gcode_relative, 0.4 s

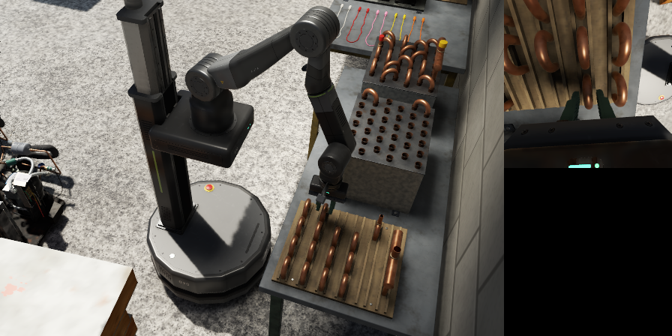R 507 -157 45, -1 0 -100, -100 1 1, 30. Base. Camera 601 -1128 1254, -23 64 -73, 94 33 0

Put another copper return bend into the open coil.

G91 G1 X-0.1 Y-0.2 Z-4.4 A0.1 B-0.2 C0.0 S29.7
